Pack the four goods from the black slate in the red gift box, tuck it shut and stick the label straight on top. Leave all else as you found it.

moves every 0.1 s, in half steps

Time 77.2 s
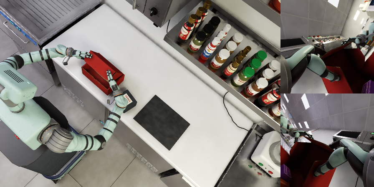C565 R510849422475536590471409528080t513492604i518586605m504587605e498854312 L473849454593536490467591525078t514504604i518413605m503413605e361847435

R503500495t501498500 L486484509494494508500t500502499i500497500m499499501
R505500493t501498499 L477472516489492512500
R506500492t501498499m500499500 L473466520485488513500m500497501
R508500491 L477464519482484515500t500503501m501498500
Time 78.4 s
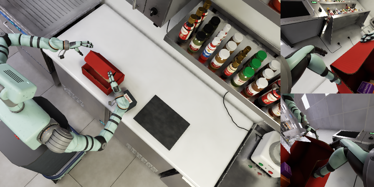C565 R512850419475536590470409528080t513490603i518590604m503591605e499854310 L470834459573568496434569470081t513511603i518412605m504411605e349815452

Rt500502500 L526484481478484521500
Rt501502500m499494501 L533488475480484522500
Rt501503500 L541492465480482522500e567444514
Rt501503500 L546496459480482522500e573456509
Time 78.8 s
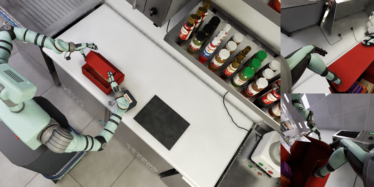C565 R512850419475536590471409528080t513492603i518590604m503591605e499854310 L478833453562578493430551450081t513511603i518412605m504411605e360802456

Rm500493501 L551498455480482522500e581468503
L552500453478482521500e586474496
L551500455478484521500
L548500455480484520500
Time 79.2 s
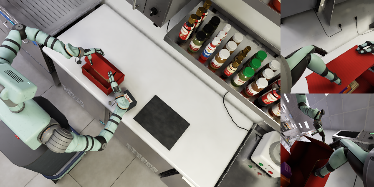C565 R512850419475536590471409528080t513493603i518589604m503591605e499854310 L489834443550585486431530434081t513511603i518412605m504411605e378796456

Rm500492501 L543500461483486517500
L534500469486488514500
Rm499492502 L525498477491490511500
R499498498m499492502 L517498483494494508500
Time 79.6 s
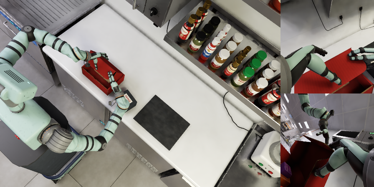C565 R512850419475536590471409528080t513493603i518589604m503590605e499854310 L496835436543589482435517426081t513511603i518412605m504411605e391793452

hold
hold
hold
Rt501501500
hold
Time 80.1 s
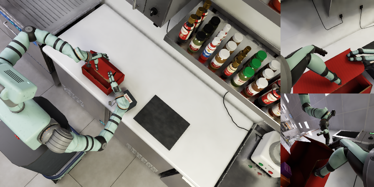C565 R512850419475536590471409528080t513493603i518589604m503590606e499854310 L497835436542589482435515426081t513511603i518412605m504411605e393793452

hold
Rm500493500
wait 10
L503518497t500496501i500504500m500504500
L506538495t500495501i500505500m500505500
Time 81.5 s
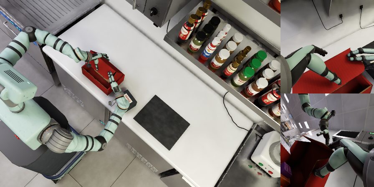C565 R512850419475536590471409528080t513493602i518589604m504589605e499854310 L497837436542589482435515426081t513510603i518413605m504411605e393794451

R499494498 L497544487i500504500m500506500
R501490502498502501500m499494501 L485542482502500499500t500493502i500499500m500501501
R509492511494508505500 L479534475514498498500t500482502i500506501m500505501e500524497
R518498521489514509500t501500501m499498501 L478526474524496498500t500479502i499508502
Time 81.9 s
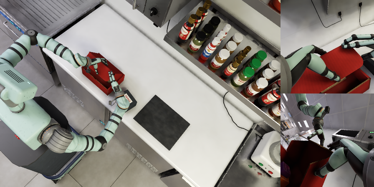C565 R514849420477537590473409531080t514494603i518589604m504586606e499854310 L495846432543589486435520426074t513502606i518417606m504415606e393801451

R524508529486518512500t499497501m499500501 L485520482519498495500t500489501i499505501m500504500
R525516533483522514500t499496501m500504500 L491516489512500493500t500502500i500499500m499500500
R517530527485520513500m501505499 L495514497511500491500i500498499
R510538518488516510500 L498514501511500491500
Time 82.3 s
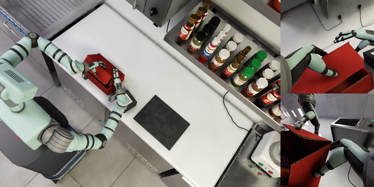C565 R519854427485545588487411544080t513490603i518589604m503587606e499853314 L494850430548588497437532429064t514495606i518420607m503417606e393806450

R505534512491514508500 L503516503509500492500
R502526509493510504500 L505520506508500494500t499500499m500501500
R501514504 L506526508506500495500
R500506500498502501500t500499500 L508530509506500495500
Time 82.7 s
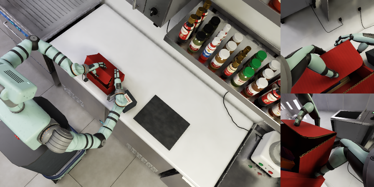C565 R520860429490550586494413549080t513492604i518589604m504589605e497854315 L495854432552586502439539431066t514496606i517419606m503417606e393812449

R498502501t500497499 L508530509506500495500t499499500i500501501m500502500e505520491
Rt500495499 L504530507506500495500t499498500i500502500e504520492
Rt500494498 L500526503508498494500e498526491
L496526498508500494500e498530491
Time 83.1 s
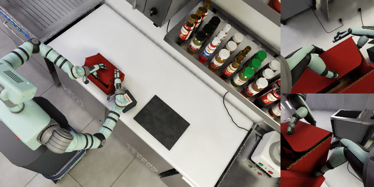C565 R521860429490550586495413550080t513493604i518589604m504589605e497854315 L496861433555583506441545433066t514497605i518420606m503418606e393817447

Rt500493498 L496520498500500500500e499512496
Rt501493498 L496516498489500509500t500499500i500499500e503494500
Rt501492497 L497510500483500514500t500499500e505484503
Rt501492497 L497510500482500515500t500501500i500499500m500501500e508482504
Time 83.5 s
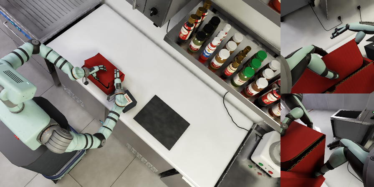C565 R520860429490550586495413550080t512492604i518589604m504589605e497854315 L495864432552585502439539431069t513499605i518419606m504416605e393817447

Rt501491497 L500506500488500510500
Lm499502500
Rt501491497 Lt500499500
Rt501491496 Lt501497500
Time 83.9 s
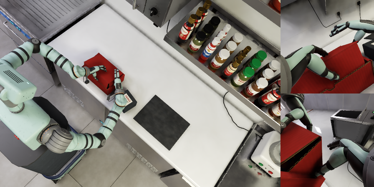C565 R520860429490550586495413550080t512492604i518589604m504589605e497854315 L495865431548587498438533429072t513502605i518418606m504415605e394815447

R500502497t501501500i500497501m500497500 L498500501497500503500t501498500m499502500
R507492486t500509501i500492501m500492500 L493500498487500506500t500499500m500501500
R516480469t500511500i500489501m500488500 L488502492475500511500t500501500m500499500
R521466454i500488500m500488500e516494460 L483502489469500513500t499502500i500499500
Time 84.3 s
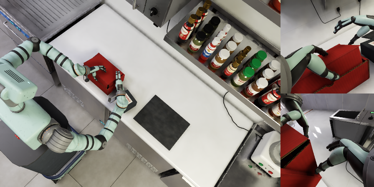C565 R523858424490550586495413550066t513501606i518580605m504580605e499854312 L493866430544589487436521426074t514501605i518418606m505411604e393813448

R525460443500504500500t500507499i500489500m500488500e516494447 L480502488468500511500t500503500i500498500m499500501
R513462432500514500500t500504499i500488500m500488500e506498427 L478504490470500507500t500504500i500497500m499501501
R498470423498522501500t500509500i500488500m500488500e495500410 L477508491471500503500t500507499i500496499m499500501
R482484429497528500500t500511500i500488500m500488500 L478512492474500501500i500496499m498502501
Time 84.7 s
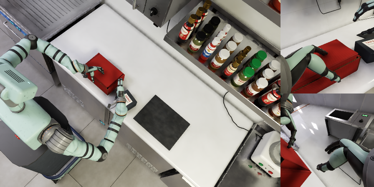C565 R526851409501551586502414551043t513509605i518565605m504565605e500853295 L489867428540586467435501424081t513507604i518414605m505407604e390811450

R473494439497532500500i500490500m500489500 L481514495480500498500m498503502
R469498445498534501500t500509500i500495500m500495500 L485514497486500496500t500502499i500497499m497505502
R469500448498534501500t500500499m500499500 L489514499489500496500m497505502
R473506449498534501500t500506499i500494499m500497499 L493508501492500496500m498505501
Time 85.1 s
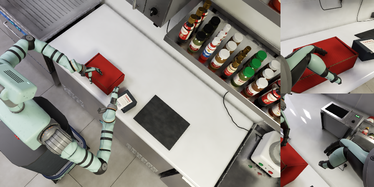C565 R520852396522553581516415551029t513517605i518558605m504559605e501847277 L486870427542581459435495424081t513510603i518411604m505408605e385814451

R476512452498534501500t500504500i500498500m500498500 L494506500m498505501
R477518454497534500500t500504500i500498500m500499500e468514472 L496506498497500500500
R481522459496534501500t501509498i500495499m500497499e458524478 Lm496506501
R485526463496534501500t500501500i500500499m500499500e444536487 L499504498m496507501
